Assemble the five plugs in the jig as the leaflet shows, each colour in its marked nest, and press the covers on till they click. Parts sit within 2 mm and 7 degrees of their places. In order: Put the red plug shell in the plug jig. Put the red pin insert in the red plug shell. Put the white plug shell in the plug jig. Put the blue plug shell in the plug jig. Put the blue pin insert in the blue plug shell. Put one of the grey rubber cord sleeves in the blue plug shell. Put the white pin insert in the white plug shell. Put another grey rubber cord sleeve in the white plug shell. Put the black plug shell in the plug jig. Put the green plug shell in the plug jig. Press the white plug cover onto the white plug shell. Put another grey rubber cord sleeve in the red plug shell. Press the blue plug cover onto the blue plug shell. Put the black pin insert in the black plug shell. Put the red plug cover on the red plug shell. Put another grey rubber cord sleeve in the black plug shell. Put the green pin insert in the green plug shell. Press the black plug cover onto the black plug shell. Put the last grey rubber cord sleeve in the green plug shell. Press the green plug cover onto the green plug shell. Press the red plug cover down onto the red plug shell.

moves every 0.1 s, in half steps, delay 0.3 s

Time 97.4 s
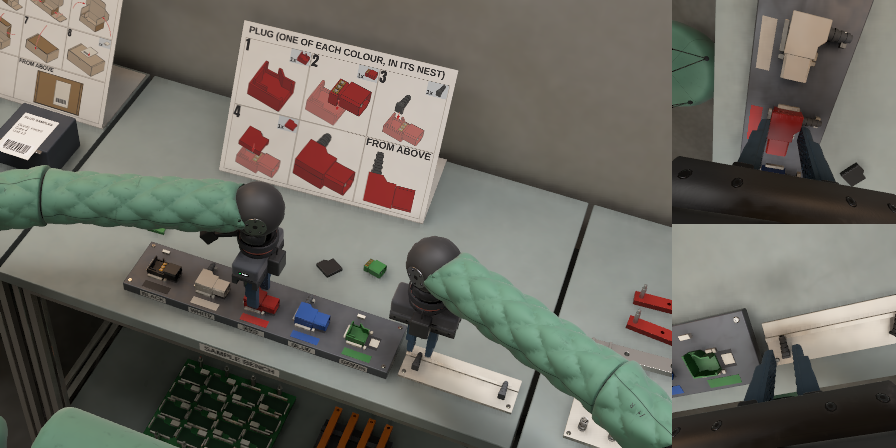C546 R553867532500600500594500465021e628800432 L483868560500600500538500593035e357814555

L499516499
hold
hold
R499514499 L497506500497500500515
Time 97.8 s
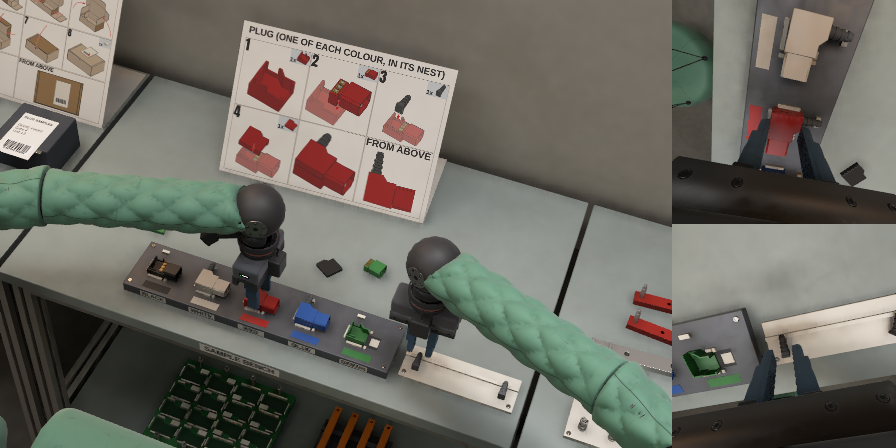C546 R553867532500600500594500465021e628799432 L484868560500600501538499593035e357813555

R499530499500502500500 L497500500497500500509
R499536499 L497498500500500500500
R499528499500500500479
R497512497
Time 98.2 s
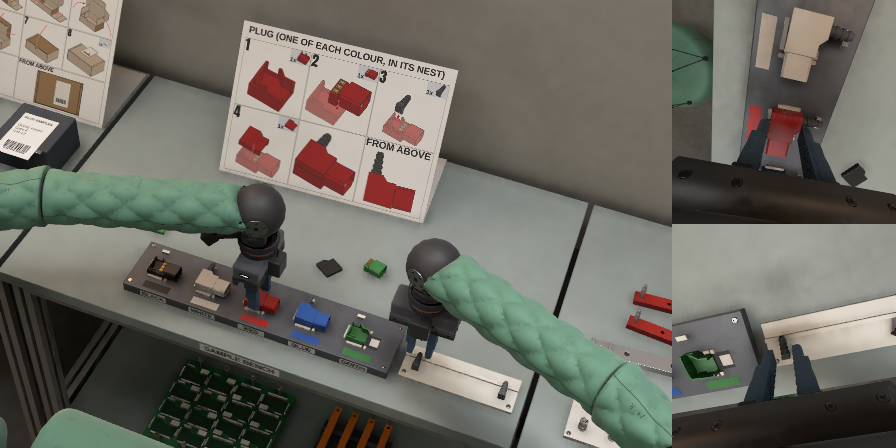C546 R553868532500600500594500465021e628800432 L483868560500600500538500593036e357814555

R497502497
hold
hold
hold
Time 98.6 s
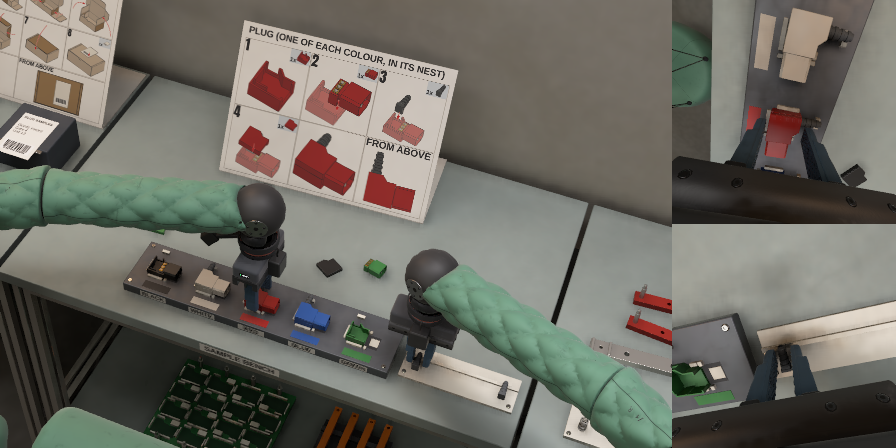C546 R553874532500600500593500464011e629803433 L483868560500600500538500593044e357814555

L499496499
L500482497
L500464497500502500500
L496442496500512500500
R499494499 L491424492500528500500
R499480499 L482408481500546500500e494470492
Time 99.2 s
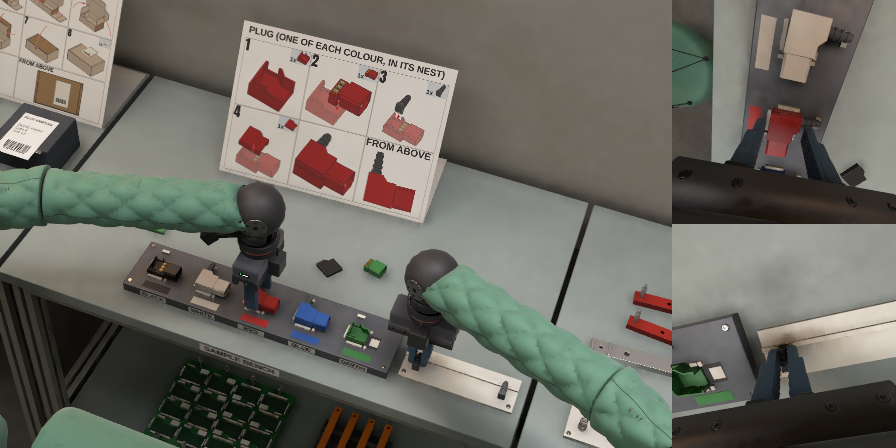C546 R553875532500600500593500465010e629803433 L483867560500600500538500593044e357813554

R494460500 L473398471500560500500e487468488
R474438509e480470525 L462396461500568500500e478474486
R447426520 L455400455500570500505e475480486
R416436535 L449402452500570500500e474480485
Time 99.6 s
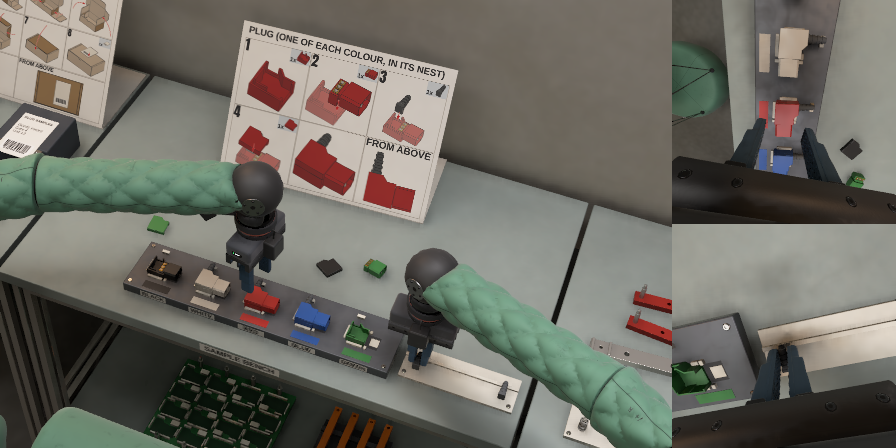C546 R553873533500600500594500465010e629803432 L482853558500600500555500584044e356808553

R396458545 L447408451499570501500e475484486
R384476550 L450406451499570501500e476478484
R381482550500502500500 L452404449499570501500e470456474
R380488548 L451402446499570501500e465436461
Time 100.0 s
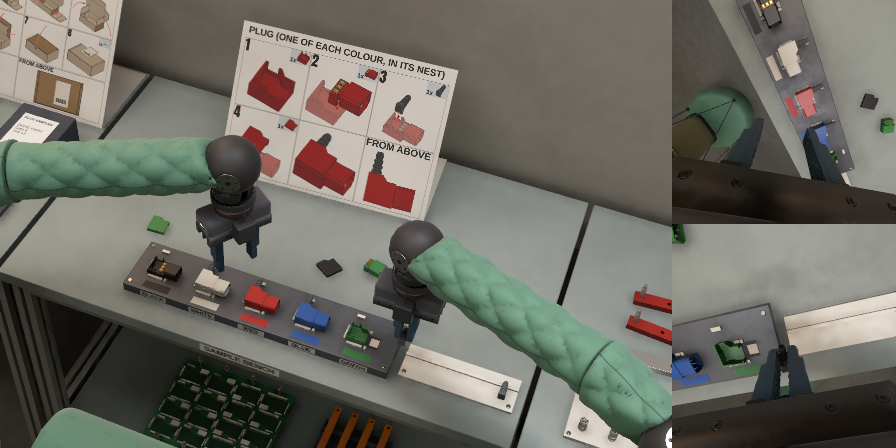C546 R543860537500600500593500464010e623795440 L473832549500600501588499547049e349801549

R383488548 L450406445499568501500e465442461
R383490548 L451418443500566500500e464454463
R384490550 L454438449500560500500e465466467
R383492551 L467482462499546501500e475494483
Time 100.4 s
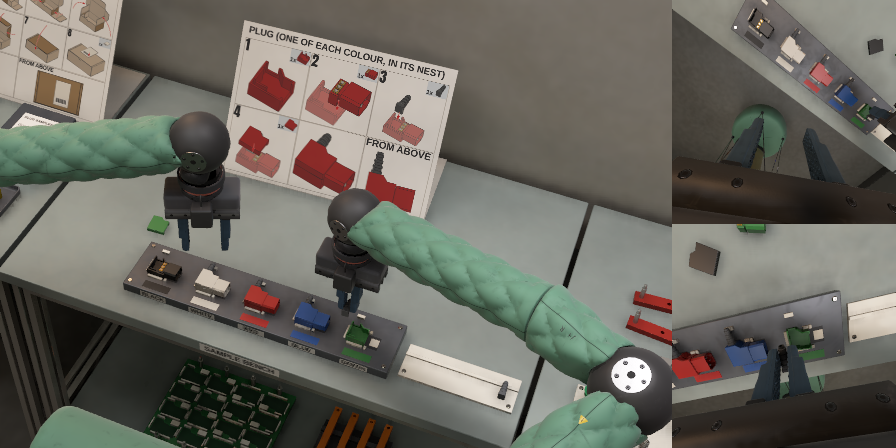C546 R519857548500600499593499464010e608789460 L463813540500600500600500498049e342791543

R386490551 L483524480499528501500e487522502
R384492552 L497530492499514501500e496524510
R383490551
R384490547
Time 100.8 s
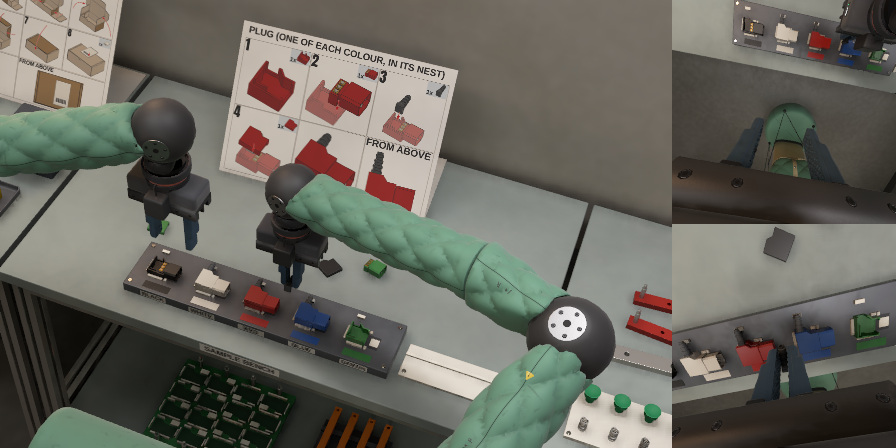C546 R494855559500600499593499464010e590786478 L453801530500600500590500457049e334784535

R387492544e389514562
R384496547e382514558
R388502548e383522554
R398522543e391534551
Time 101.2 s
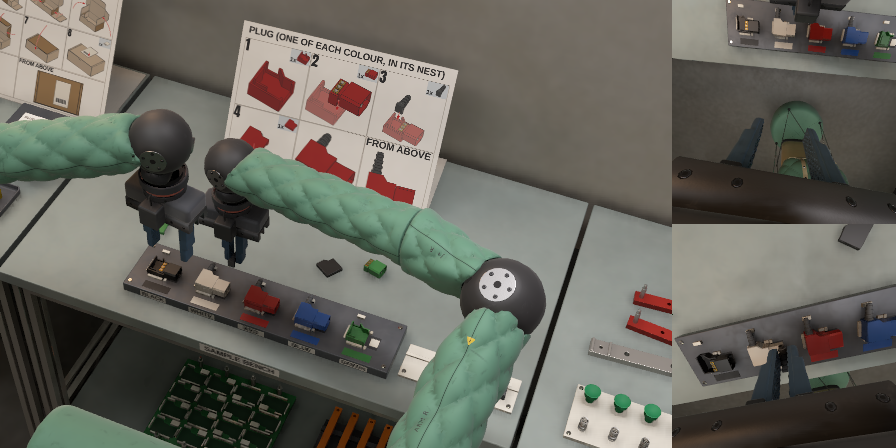C546 R470854571500600499593499464010e568786493 L452805530500600500588500452049e333786536

R414540536e405542544
R448546523
R478542510 L504498496
R497528500
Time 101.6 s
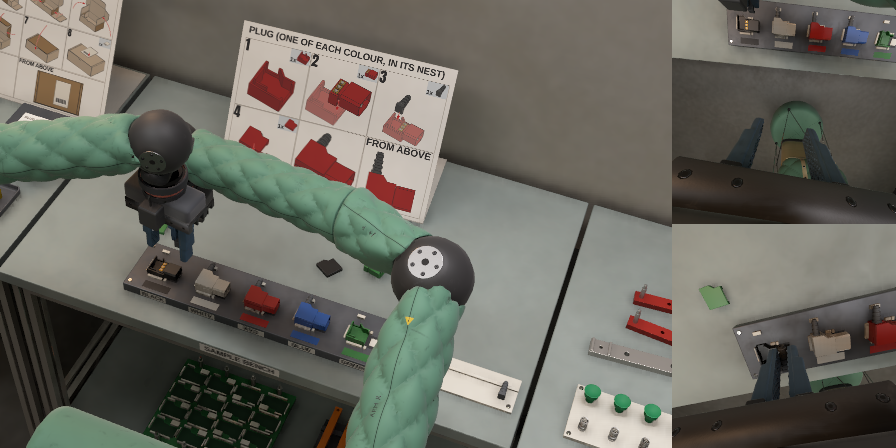C546 R446856582500600499593499464010e545788504 L452805529500600500588500452049e333786536

R503514497
hold
hold
hold
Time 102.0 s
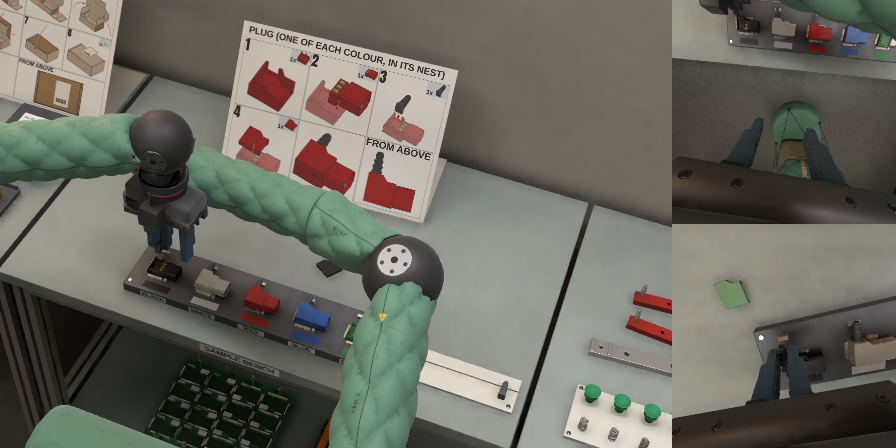C546 R439865585500600500593500464010e538793508 L452805529500600500588500452049e333785536

hold
hold
hold
R503496497 L504496496
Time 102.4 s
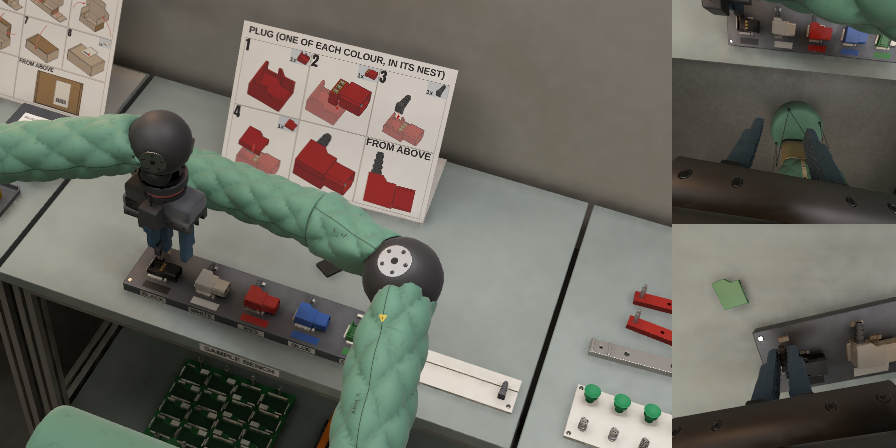C546 R439866585500600500593500464010e538794508 L452805529500600500588500452049e333785536

R504496496 L507496495
R507496495
hold
hold
hold
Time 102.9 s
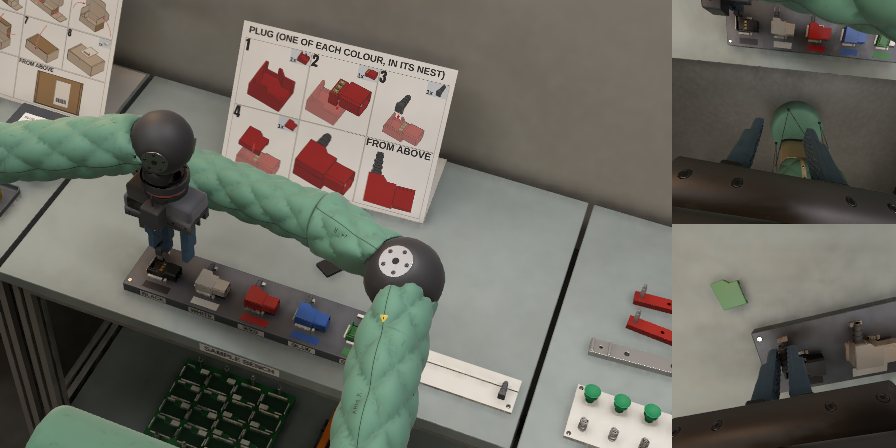C546 R439866585500600500593500464010e539794508 L453805529500600500588500452049e334785536

R500498497
R497498497500502500500
R496500496
R497502495
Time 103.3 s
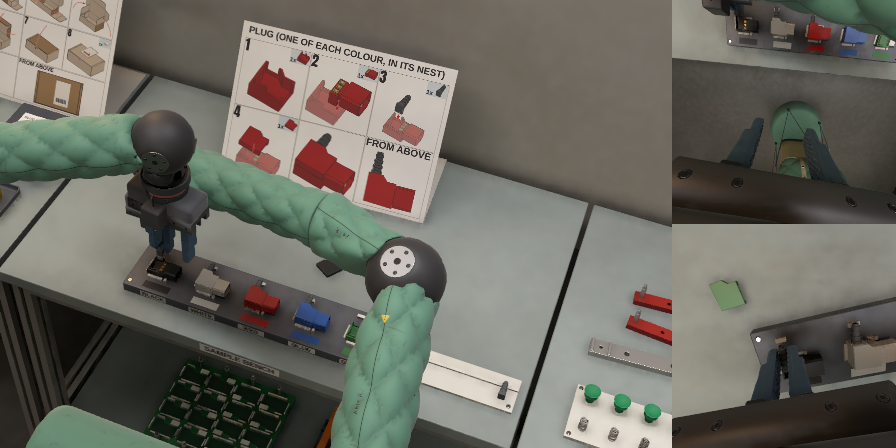C546 R440865585500600500593500464010e539794508 L453805529500600500588500452049e334785536

R500506497
R501508499
R501508499
R501506499
